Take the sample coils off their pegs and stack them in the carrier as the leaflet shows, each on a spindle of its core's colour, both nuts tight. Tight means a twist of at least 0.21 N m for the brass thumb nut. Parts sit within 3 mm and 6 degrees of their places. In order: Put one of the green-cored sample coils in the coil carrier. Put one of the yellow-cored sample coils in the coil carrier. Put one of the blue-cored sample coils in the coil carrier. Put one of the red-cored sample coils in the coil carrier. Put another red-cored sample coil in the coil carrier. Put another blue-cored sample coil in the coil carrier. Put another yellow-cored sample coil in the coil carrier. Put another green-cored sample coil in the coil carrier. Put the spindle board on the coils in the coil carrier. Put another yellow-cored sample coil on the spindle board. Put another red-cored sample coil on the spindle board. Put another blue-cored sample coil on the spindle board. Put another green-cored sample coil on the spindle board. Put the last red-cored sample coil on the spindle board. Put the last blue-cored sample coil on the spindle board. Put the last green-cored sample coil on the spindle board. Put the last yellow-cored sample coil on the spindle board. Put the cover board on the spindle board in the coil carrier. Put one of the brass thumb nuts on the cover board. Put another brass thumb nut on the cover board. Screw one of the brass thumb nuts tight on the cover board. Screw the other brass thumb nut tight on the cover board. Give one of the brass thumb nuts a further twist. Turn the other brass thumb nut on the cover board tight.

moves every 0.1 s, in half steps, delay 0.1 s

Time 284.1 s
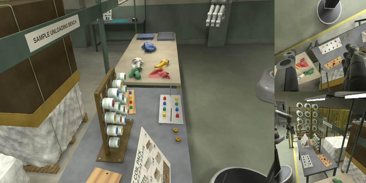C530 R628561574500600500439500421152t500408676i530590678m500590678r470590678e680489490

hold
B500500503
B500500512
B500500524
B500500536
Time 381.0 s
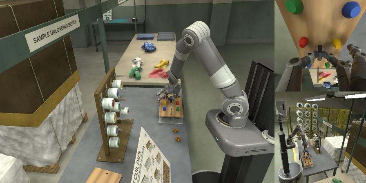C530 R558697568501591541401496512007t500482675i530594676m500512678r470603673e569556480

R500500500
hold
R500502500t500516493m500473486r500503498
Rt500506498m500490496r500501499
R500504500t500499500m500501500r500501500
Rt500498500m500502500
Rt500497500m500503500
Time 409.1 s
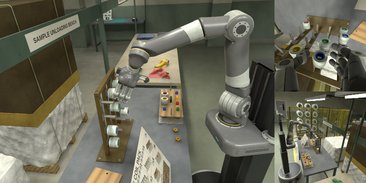C530 R475625476460587530487527405067t500454676i530544678m500544678r470544678e598541450

R474510509501494523500
R482506509500496518500
R491502506502498511500
hold
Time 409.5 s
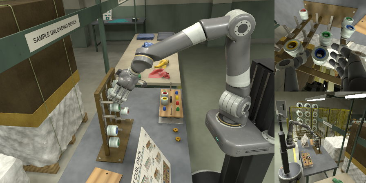C530 R468627477444578529486526404067t500454676i530544678m500544678r470544678e600540451

hold
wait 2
Rt500504500i500496500m500496500r500496500
Rt500512500i500488500m500488500r500488500
R502498502t500512500i500488500m500488500r500488500
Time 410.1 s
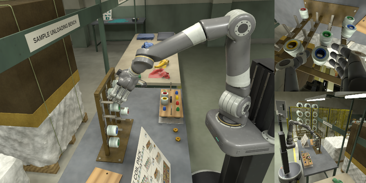C530 R468627477443577529486526404066t500454676i530544678m500544678r470543678e600540451

R502496502t500501500i500499500m500499500r500499500
R500496500t500504499i500500499m500498499r500500499
R500496500t500512497i500497499m500493498r500496499
R506492499499502496500t500521494i500490498m500487497r500490498
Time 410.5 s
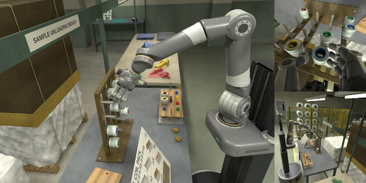C530 R468626477443577529486526404053t500461676i530536678m500538679r470536678e601540451

R513488498498502489500t500520494m500487497r500491498
R523486497497504483500t500521494i500490498m500481496r500488498
R529488496497506477500t500519495i500494499
R534486493496508471500t500517496
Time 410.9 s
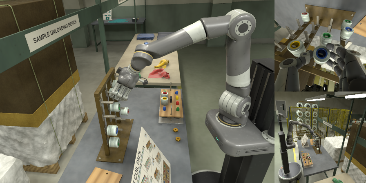C530 R471624477450581529487526404048t500467675i530526676m500539678r470533677e601540451

R537486491495510466500t500515496i500500501r500489497
R538488495495514466500t500514496m500481496e468508475
R541498508492520468500t500513497i500502501m500483497r500491498
R550522535489530465500t500511497i500502500r500492498
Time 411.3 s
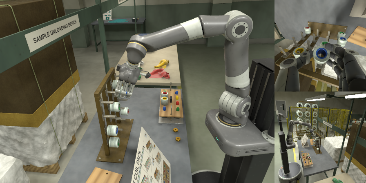C530 R480622476472592529485525404048t500467675i530523676m500539679r470533678e596541448

R560548565485538464500i500502500m500484497
R563564580481540465500t500510497i500502500r500493498
R566568587479542465500m500485497r500493499
R568570589476542467500
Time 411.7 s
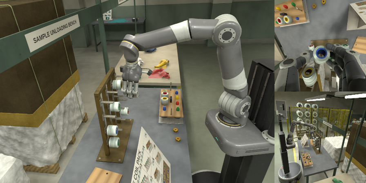C530 R493631487502598521467520408049t500466675i530525676m500538679r470533678e585545447

R568572589473540470500t500511497
R569570592473540472500
R569570592471542474500
R569570592470542478500
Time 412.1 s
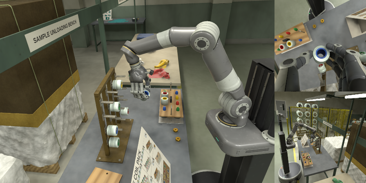C530 R509646506528596496444513418049t500466675i530526676m500538679r470532678e568553454

R570570590467542481500
R570568586467540483500e442570605
R567566581466540485500
R564564576466542487500
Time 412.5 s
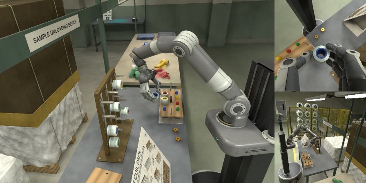C530 R523660522536587466424506435049t500466675i530526676m500538679r470532678e553567475

R564564574467542491500
R558566565466542495500
R550566553468540496500
R532558533478528498500
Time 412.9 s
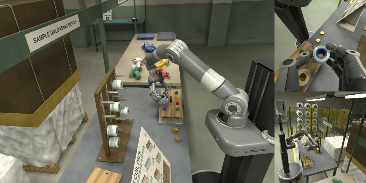C530 R538676539525568431406499465049t500466675i530526676m500538679r470532678e552584504

R514542513490514500500
R502522498
hold
hold
